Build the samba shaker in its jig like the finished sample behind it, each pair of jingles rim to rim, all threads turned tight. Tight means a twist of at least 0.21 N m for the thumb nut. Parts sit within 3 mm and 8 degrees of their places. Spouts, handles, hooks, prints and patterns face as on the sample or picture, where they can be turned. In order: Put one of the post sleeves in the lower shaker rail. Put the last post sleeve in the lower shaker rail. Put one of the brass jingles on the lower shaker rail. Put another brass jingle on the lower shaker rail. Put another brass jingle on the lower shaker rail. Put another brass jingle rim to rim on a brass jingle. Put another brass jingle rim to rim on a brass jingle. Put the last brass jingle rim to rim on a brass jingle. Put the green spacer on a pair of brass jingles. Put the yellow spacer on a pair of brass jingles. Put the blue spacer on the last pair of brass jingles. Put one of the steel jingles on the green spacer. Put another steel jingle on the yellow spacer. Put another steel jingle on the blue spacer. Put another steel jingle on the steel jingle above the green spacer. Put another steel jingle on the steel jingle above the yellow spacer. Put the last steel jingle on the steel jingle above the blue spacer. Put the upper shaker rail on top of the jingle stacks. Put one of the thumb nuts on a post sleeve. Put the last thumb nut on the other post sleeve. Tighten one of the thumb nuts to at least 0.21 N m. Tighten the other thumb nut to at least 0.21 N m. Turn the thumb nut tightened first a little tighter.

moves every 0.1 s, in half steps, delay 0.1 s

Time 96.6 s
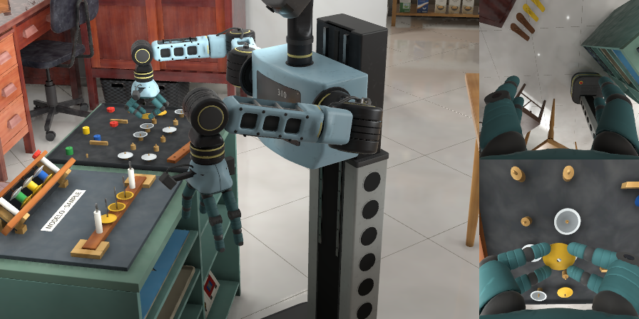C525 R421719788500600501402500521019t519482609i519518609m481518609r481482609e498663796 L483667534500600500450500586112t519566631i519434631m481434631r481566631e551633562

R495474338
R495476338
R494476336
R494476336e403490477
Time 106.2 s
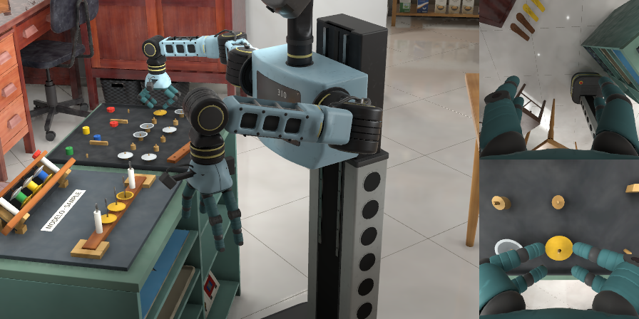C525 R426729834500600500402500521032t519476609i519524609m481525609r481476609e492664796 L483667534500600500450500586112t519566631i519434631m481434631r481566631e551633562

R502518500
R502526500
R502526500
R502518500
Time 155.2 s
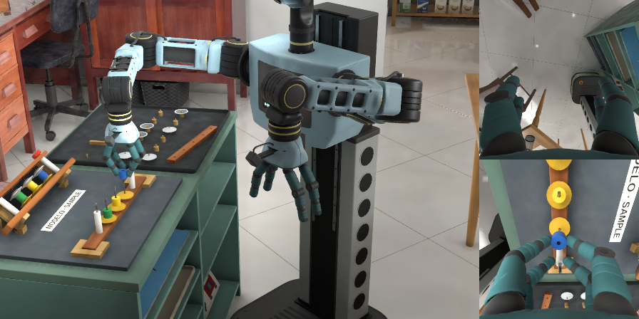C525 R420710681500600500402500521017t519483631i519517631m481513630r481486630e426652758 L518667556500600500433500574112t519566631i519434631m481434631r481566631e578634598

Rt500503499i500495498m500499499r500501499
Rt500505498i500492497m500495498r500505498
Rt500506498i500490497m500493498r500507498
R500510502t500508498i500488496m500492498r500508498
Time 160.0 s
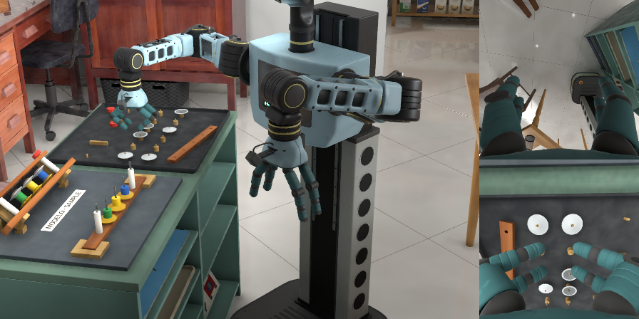C525 R416715759500600499402500521033t519475609i519525610m481524609r481475610e470664814 L517667556500600500433500574112t519566631i519434631m481434631r481566631e578634598

R498528619e572510520
R497528603
R498532586
R499536566
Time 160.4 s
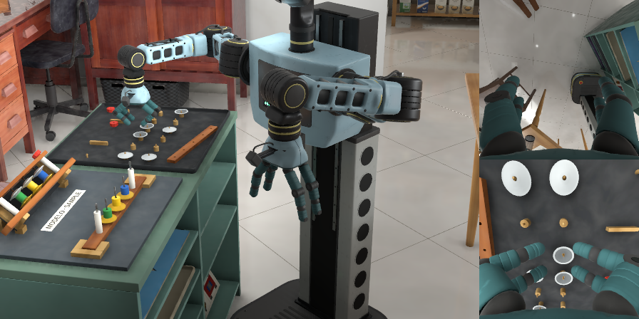C525 R416719776500600499402500521033t519475609i519525610m481525609r481475610e480665817 L518667556500600500433500574112t519566631i519434631m481434631r481566631e578633598

R501536545
R501532524
R502524512
R501514504
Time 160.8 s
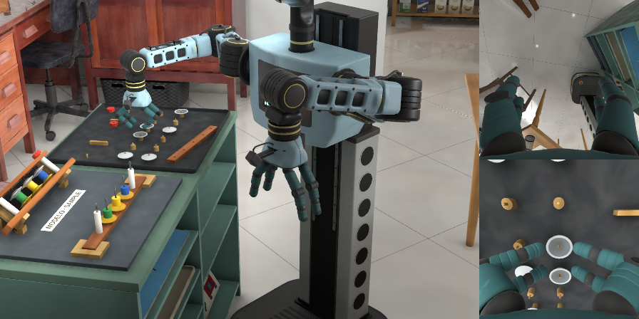C525 R416725783500600500402500521033t519475609i519525610m481525609r481475610e484665818 L517667556500600500433500574112t519566631i519434631m481434631r481566631e578633598

hold
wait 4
R502500500
R504500499
hold
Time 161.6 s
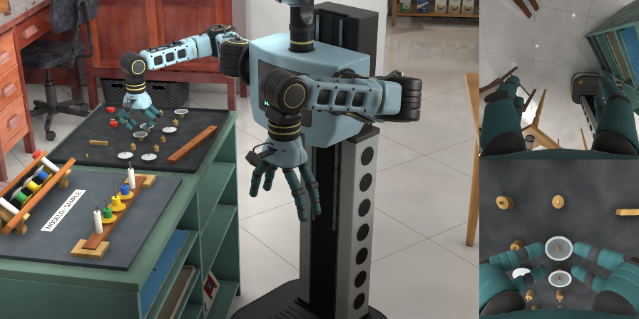C525 R415727783500600500402500521033t519475609i519525610m481525609r481475610e484665818 L517667556500600500433500574112t519566631i519434631m481434631r481566631e578633598

hold
hold
R500510502
R500520502
R500526502
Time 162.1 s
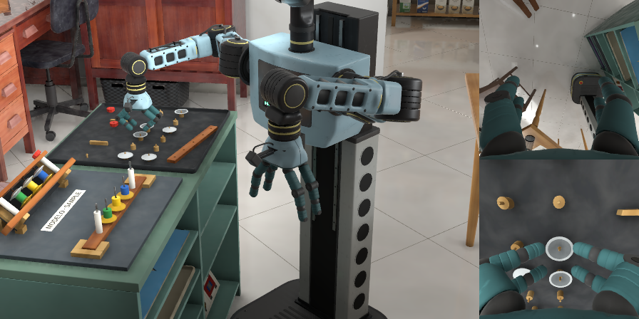C525 R416727783500600500402500521033t519475609i519525610m481525609r481475610e484665818 L517667556500600500433500574112t519566631i519434631m481434631r481566631e578633598

R502526502
R502520502e498508498
R502512500
R502506500
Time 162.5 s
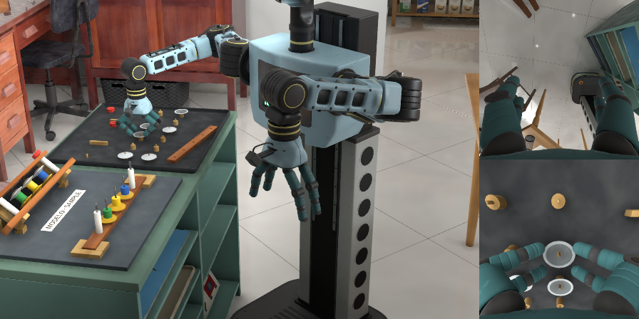C525 R416731783500600500402500521033t519475609i519525610m481525609r481475610e483665817 L517667556500600500433500574112t519566631i519434631m481434631r481566631e578633598

hold
hold
Rt500505500i500496500m500495500r500505500
hold
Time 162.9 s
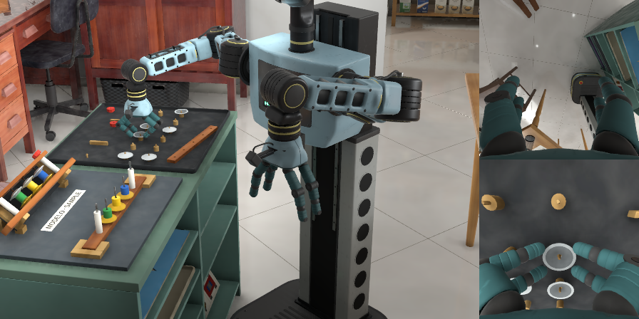C525 R416732783500600500402500521033t519475609i519525610m481525609r481475610e483666817 L517667556500600500433500574112t519566631i519434631m481434631r481566631e578633598

Rt500505500i500496499m500495500r500505499
Rt500505500i500495500m500495500r500505500
Rt500505500i500495500m500495500r500505500
Ri500495500
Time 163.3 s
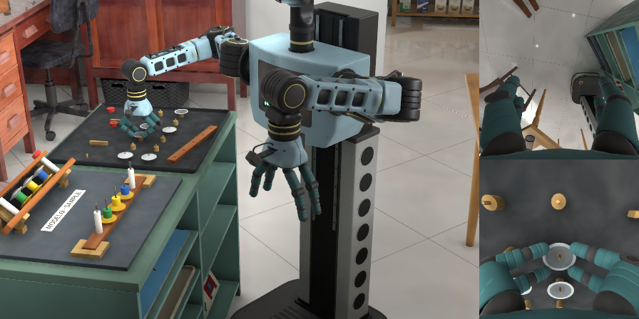C525 R416732783500600500402500521022t519482609i519520609m481519609r481481609e483666817 L517667556500600500433500574112t519566631i519434631m481434631r481566631e578633598

Rt500502499i500497498m500497498r500503498
Ri500497498m500496498r500503498
Rt500502498
hold
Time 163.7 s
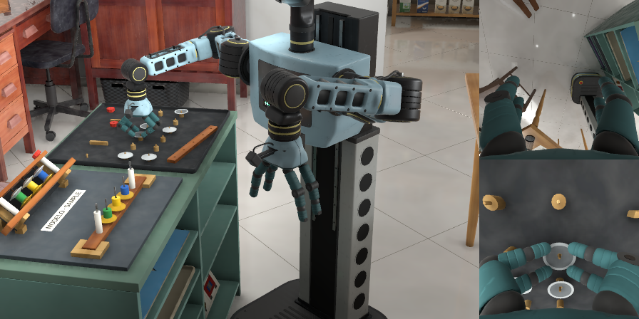C525 R416732783500600500402500521020t519482609i519518609m481518609r481482609e483666817 L518667556500600500433500574112t519566631i519434631m481434631r481566631e578634598

hold
R500492502
R500482500
R502464498
R502450489
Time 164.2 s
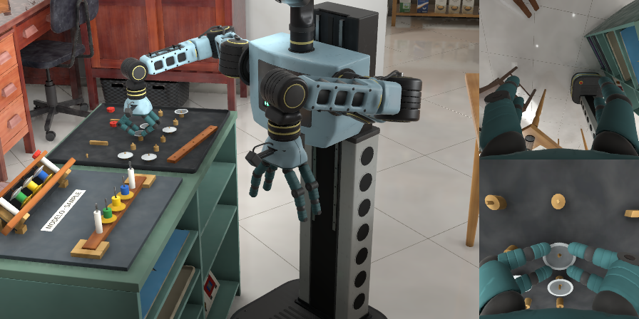C525 R415731783500600500402500521020t519482609i519518609m481518609r481482609e483666817 L517667556500600500433500574112t519566631i519434631m481434631r481566631e578634598

R501444463
R500446433
R497456398e438496486
R498462374e417500476
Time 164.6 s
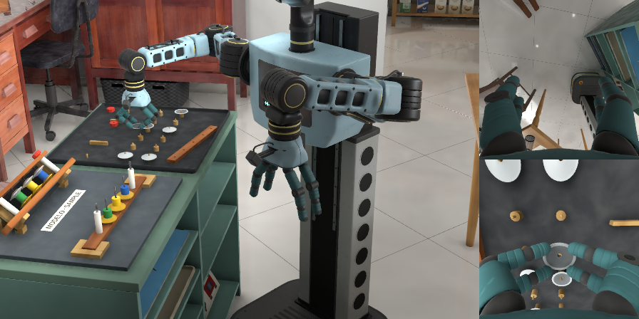C525 R415722776500600500402500521020t519482609i519518609m481518609r481482609e481665817 L518667556500600500433500574112t519566631i519434631m481434631r481566631e578633598

R497466356
R498466343
R498466335
R498466333
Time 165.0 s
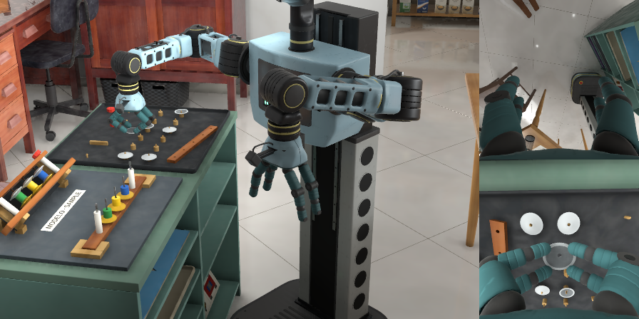C525 R415716752500600501402500521020t519482609i519518609m481518609r481482609e465663812 L517667556500600500433500574112t519566631i519434631m481434631r481566631e578633598

R498468331
R500468331
R498468331
R498468331
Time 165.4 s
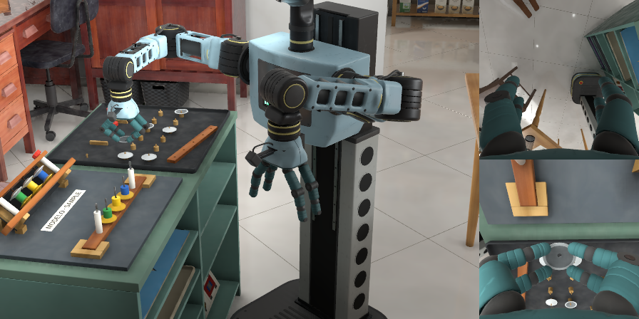C525 R414710723500600501402500521020t519482609i519518609m481518609r481482609e444658797 L517667556500600500433500574112t519566631i519434631m481434631r481566631e578633598

R498476331
R499486329
R499492329e454478340
R497496329e472480334
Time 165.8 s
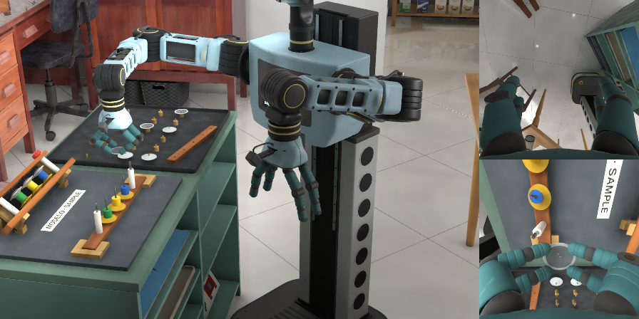C525 R413707694500600501402500521020t519482609i519518609m481518609r481482609e430653772 L517667556500600500433500574112t519566631i519434631m481434631r481566631e578633598

R498498331e489482331
R496500335
R497502349
R497506366
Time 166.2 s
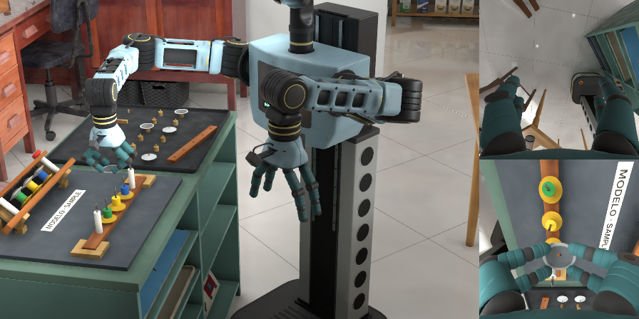C525 R413707666501600502402500521020t519482609i519518609m481518609r481482609e426650744 L518667556500600500433500574112t519566631i519434631m481434631r481566631e578634598

R498516394
R498528421
R498532453
R497532478
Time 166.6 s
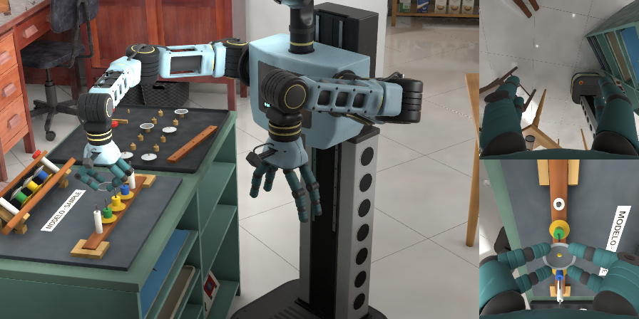C525 R413710648501600501402500521020t519482609i519518609m481518609r481482609e431652723 L518667556500600500433500574112t519566631i519434631m481434631r481566631e578634598

hold
R498510502
hold
hold
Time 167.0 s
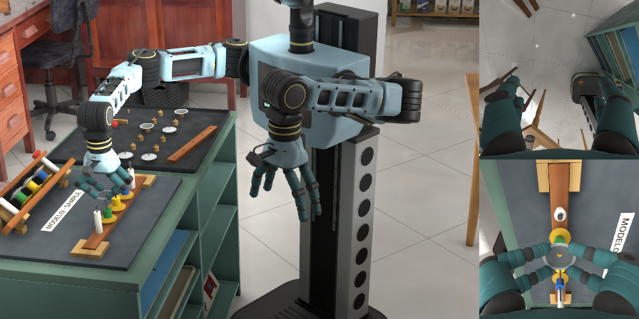C525 R412713646500600500402500521020t519482609i519518609m481518609r481482609e433654720 L518667556500600500433500574112t519566631i519434631m481434631r481566631e578634598

hold
hold
hold
R499500504
R499500506
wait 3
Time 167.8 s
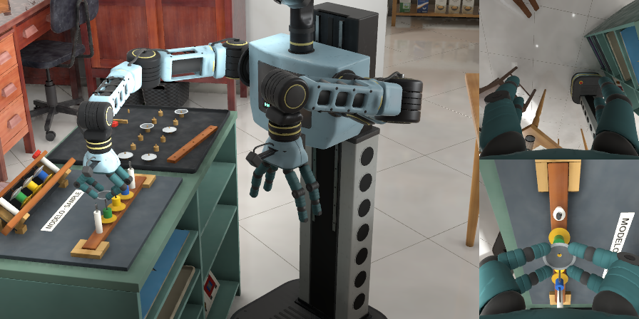C525 R412713647500600500402500521020t519482609i519518609m481518609r481482609e432654721 L518667556500600500433500574112t519566631i519434631m481434631r481566631e578634598

R500500502
R500502502
R500504502
R500508502
R500514502
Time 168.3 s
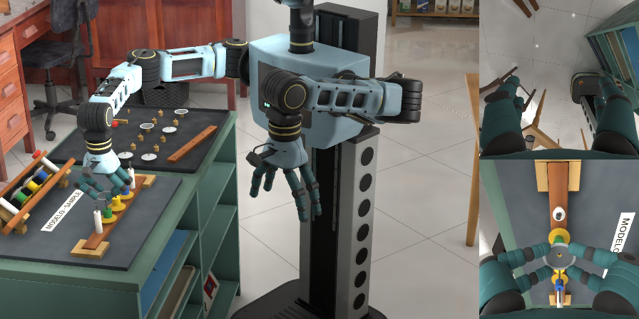C525 R412714646500600500402500521020t519482609i519518609m481518609r481482609e432654721 L518667556500600500433500574112t519566631i519434631m481434631r481566631e578634598

R501522504
R501530504
R501536504
R500532502
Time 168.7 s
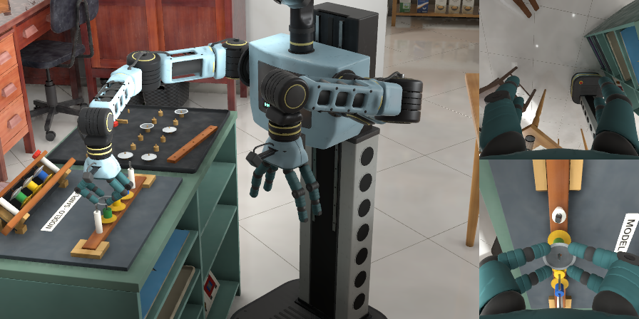C525 R412718647500600500402500521020t519482609i519518609m481518609r481482609e432656721 L518667556500600500433500574112t519566631i519434631m481434631r481566631e578634598

R500522502
Rt500500499i500499499m500498499r500501499
Rt500496500i500503500m500503499r500497500
Rt500494500i500506500m500506500r500494500
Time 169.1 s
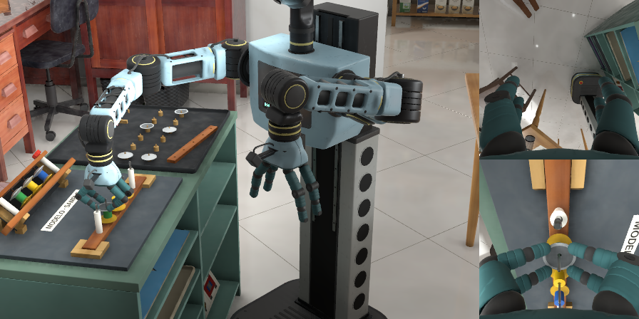C525 R412722646500600500402500521020t519482609i519518609m481518609r481482609e432658720 L518667556500600500433500574112t519566631i519434631m481434631r481566631e578634598

Rt500493501m500507500r500493500
Rt500496500m500505500
Rt500498500m500502500
Rr500499500
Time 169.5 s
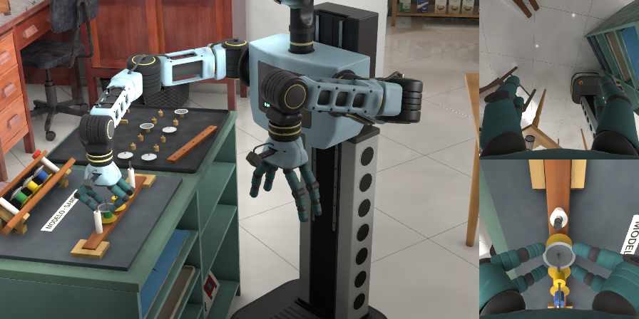C525 R412722646500600500402500521032t519476609i519524609m481524609r481476609e432658720 L518667556500600500433500574112t519566631i519434631m481434631r481566631e578634598

R503496504
R503486504
R501476504
R500478502
hold
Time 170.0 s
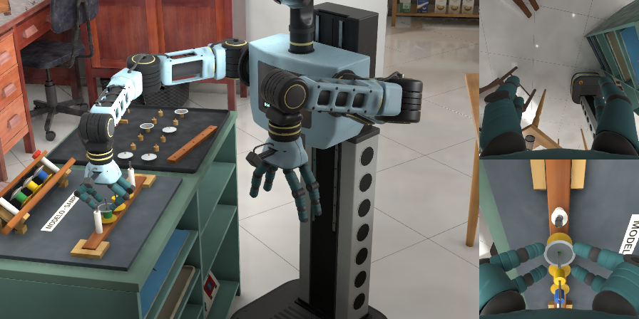C525 R412720646500600500402500521033t519475609i519524609m481524609r481475609e432657721 L518667556500600500433500574112t519566631i519434631m481434631r481566631e578634598

hold
hold
hold
R501488504e502490498
R501478506e501482496
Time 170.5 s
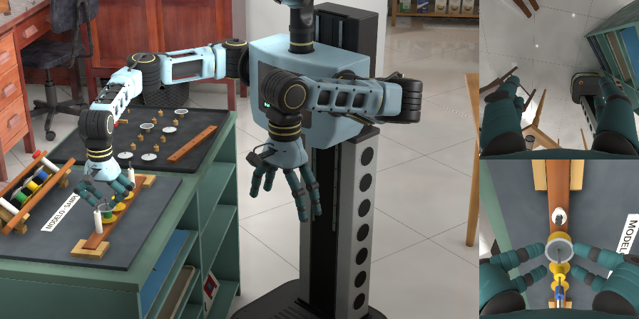C525 R412718646500600500402500521033t519475609i519524609m481524609r481475609e432657720 L518667556500600500433500574112t519566631i519434631m481434631r481566631e578634598

R500460512e497480507
R501450524e492480520
R503450554e480474553
R504460589e472480590
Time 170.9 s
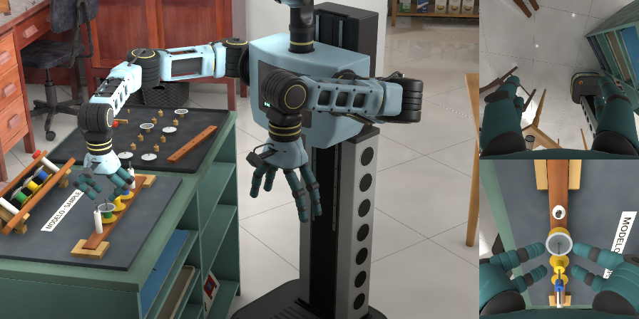C525 R412713648500600500402500521033t519475609i519524609m481524609r481475609e432653722 L518667556500600500433500574112t519566631i519434631m481434631r481566631e578633598

R508474625e468488623
R507484650e475496644
R507490664e488500658
R509494670e504502656
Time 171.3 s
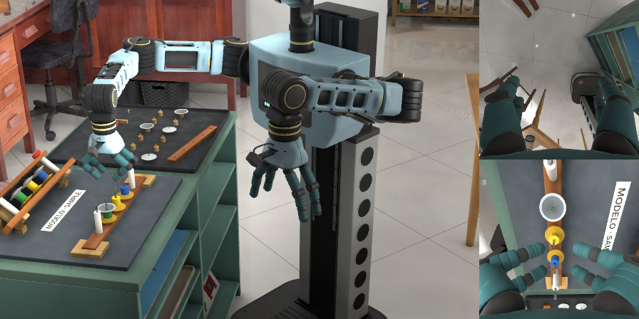C525 R413708665499600499402499521033t519475609i519524609m481524609r481475609e427650741 L518667556500600500433500574112t519566631i519434631m481434631r481566631e578633598

R511498671
R511502673
R509506672
R509512672
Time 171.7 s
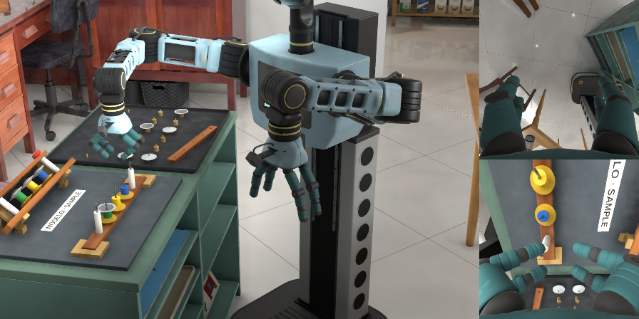C525 R414707693499600499402499521033t519475609i519524609m481524609r481475609e429652770 L518667556500600500433500574112t519566631i519434631m481434631r481566631e578634598

R509516672
R511520671
R511522671
R511522671
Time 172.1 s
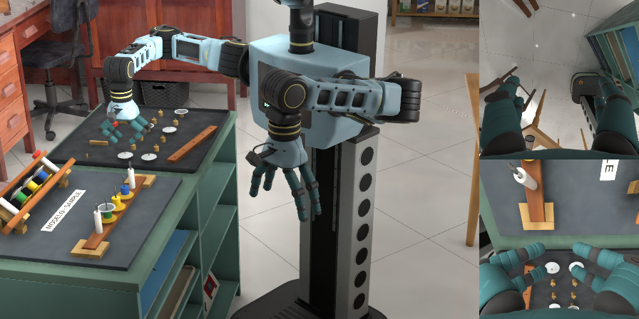C525 R415709722499600499402500521033t519475609i519524609m481524609r481475609e442658795 L517667556500600500433500574112t519566631i519434631m481434631r481566631e578634598

R509522672
R509524672
R509524672e630524557
R511524671e625522541
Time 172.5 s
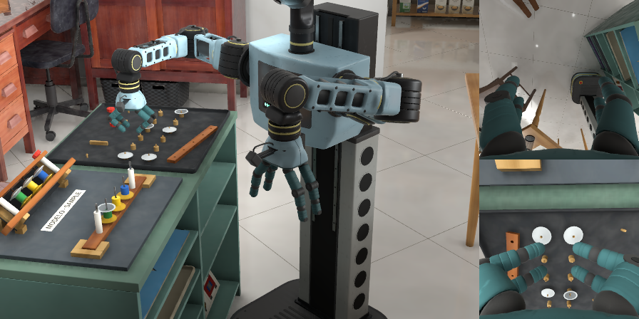C525 R416713750500600499402500521033t519475609i519524609m481524609r481475609e464664811 L518667556500600500433500574112t519566631i519434631m481434631r481566631e578634598

R511524669e612516528
R511524663e595510517
R509524651e582506512
R507524633e560502506
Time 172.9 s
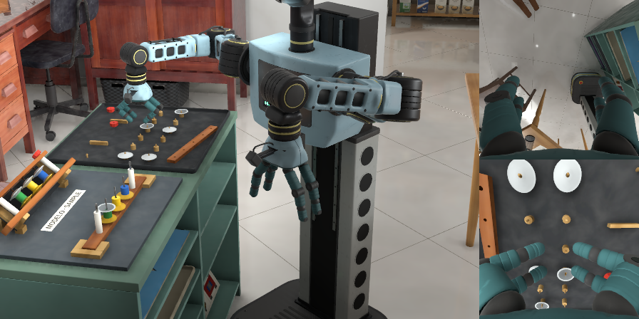C525 R418717778500600499402500521033t519475609i519524609m481524609r481475609e484667817 L518667556500600500433500574112t519566631i519434631m481434631r481566631e578633598

R508532607e541504502
R506536580
R504538550
R503532526
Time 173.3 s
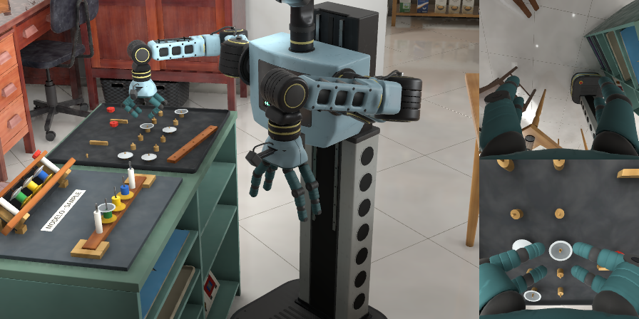C525 R419722797500600499402500521033t519475609i519524609m481524609r481475609e492668818 L517667556500600500433500574112t519566631i519434631m481434631r481566631e578633598

R502520510
hold
hold
hold
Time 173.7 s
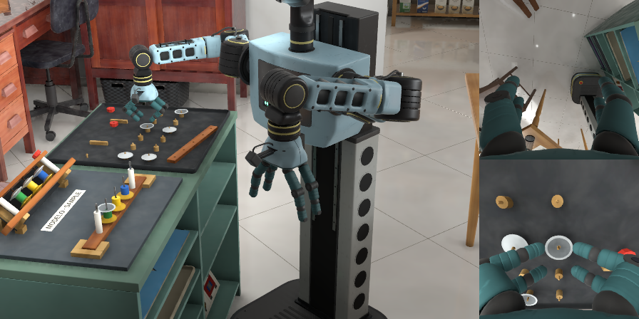C525 R419727800500600500402500521033t519475609i519524609m481524609r481475609e493668818 L517667556500600500433500574112t519566631i519434631m481434631r481566631e578633598

hold
hold
R502500500
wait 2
R502510498
R502520498
R502526498
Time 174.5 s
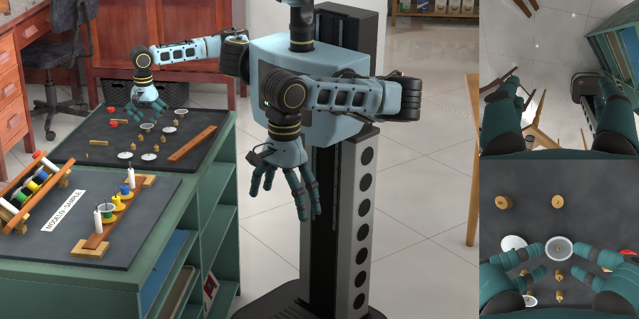C525 R419727800500600500402500521033t519475609i519524609m481524609r481475609e493668818 L517667556500600500433500574112t519566631i519434631m481434631r481566631e578633598

R502526500
R502520500
R502514500
hold
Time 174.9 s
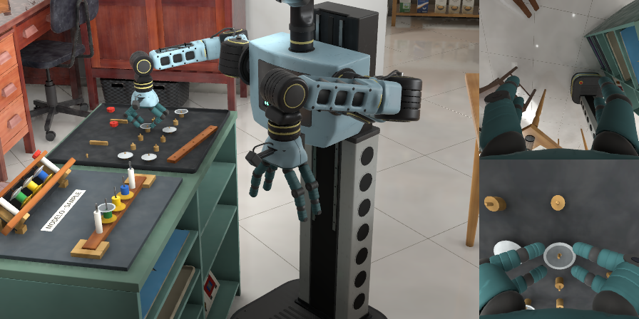C525 R419732800500600500402500521033t519475609i519524609m481524609r481475609e493668818 L517667556500600500433500574112t519566631i519434631m481434631r481566631e578633598

hold
hold
Rt500505500i500495500m500495500r500505500
hold
Rt500505500i500495500m500495500r500505500
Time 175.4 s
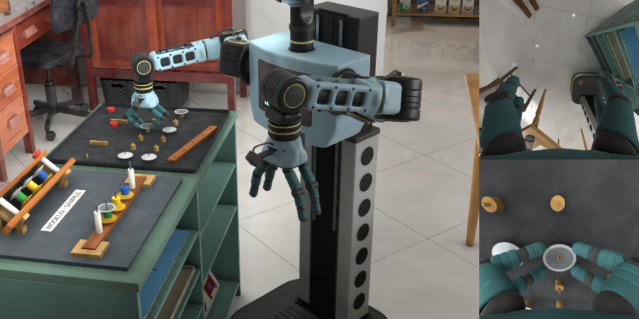C525 R419732800500600500402500521029t519477609i519523609m481523609r481477609e493668818 L517667556500600500433500574112t519566631i519434631m481434631r481566631e578633598

Rt500505500i500495500m500495500r500505500
Rt500503500i500497500m500497500r500503500
Rt500502499i500497498m500497498r500503498
Rt500502499i500497498m500497498r500503498
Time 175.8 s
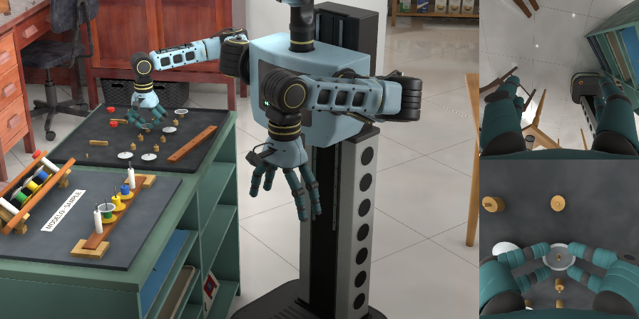C525 R419732800500600500402500521019t519482609i519518609m481518609r481481609e493668818 L518667556500600500433500574112t519566631i519434631m481434631r481566631e578633598

Rm500496498
Ri500497499r500503499
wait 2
R502492502
R502484502
R502468500
R501454494e498496500
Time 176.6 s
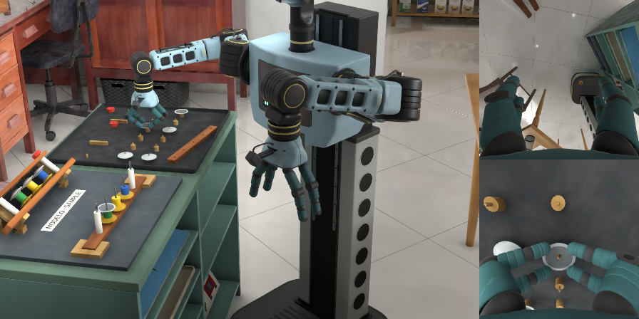C525 R419731800500600500402500521019t519482609i519518609m481518609r481481609e493668818 L517667556500600500433500574112t519566631i519434631m481434631r481566631e578633598

R500448471e490496500
R499448445e482500500
R498458413e467498499
R497466388e453498498
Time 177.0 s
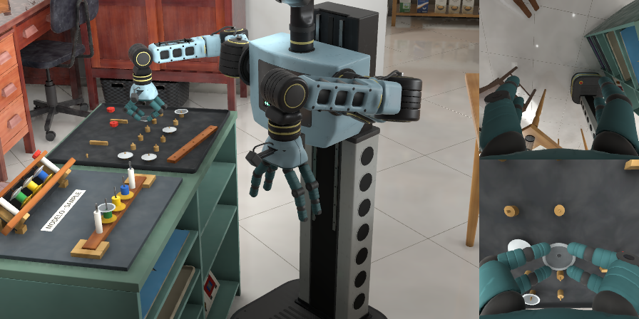C525 R419723796500600500402500521019t519482609i519518609m481518609r481481609e492667818 L518667556500600500433500574112t519566631i519434631m481434631r481566631e578634598

R499472367e433494493
R499474355e416494487
R499474347e399492478
R498474345
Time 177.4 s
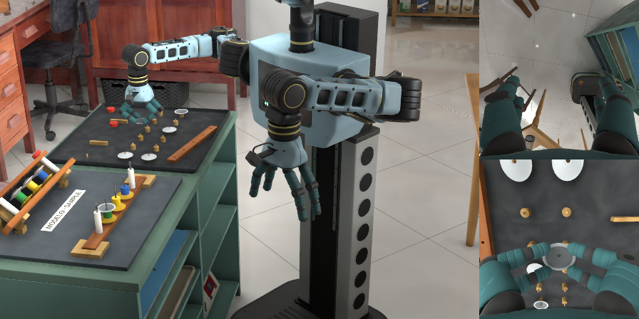C525 R418718775500600501402500521019t519482609i519518609m481518609r481481609e482667817 L517667556500600500433500574112t519566631i519434631m481434631r481566631e578634598

R498474343
R498474343
R498474341
R498474341
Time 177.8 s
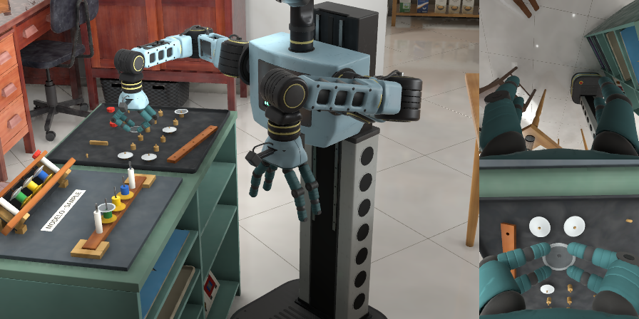C525 R417714749500600501402500521019t519482609i519518609m481518609r481481609e462663810 L517667556500600500433500574112t519566631i519434631m481434631r481566631e578633598

R497474339
R498476341
R498476341
R497478339
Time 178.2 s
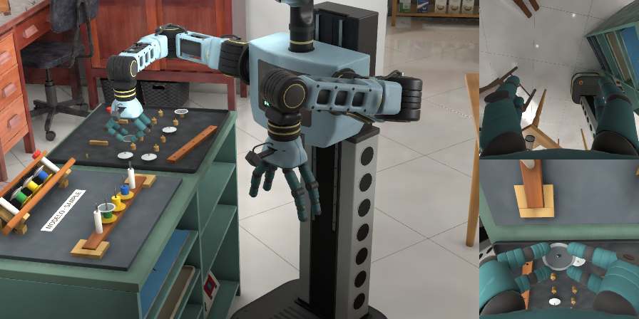C525 R417710722500600501402500521019t519482609i519518609m481518609r481481609e441657794 L517667556500600500433500574112t519566631i519434631m481434631r481566631e578633598

R497482339e433464355
R499490339
R498494343
R497498347
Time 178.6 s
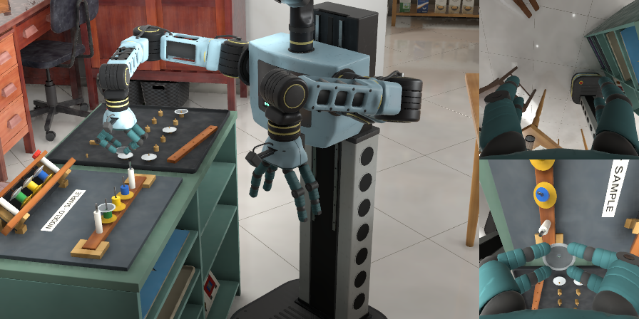C525 R416707695501600501402500521019t519482609i519518609m481518609r481481609e429651770 L517667556500600500433500574112t519566631i519434631m481434631r481566631e578634598

R498502362
R498508380
R497518407
R498528433
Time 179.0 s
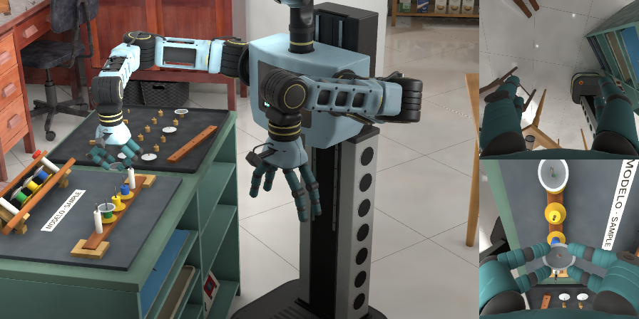C525 R416707671501600501402500521019t519482609i519518609m481518609r481482609e426650746 L518667556500600500433500574112t519566631i519434631m481434631r481566631e578634598

R498532462
R498530482e503506475
hold
hold
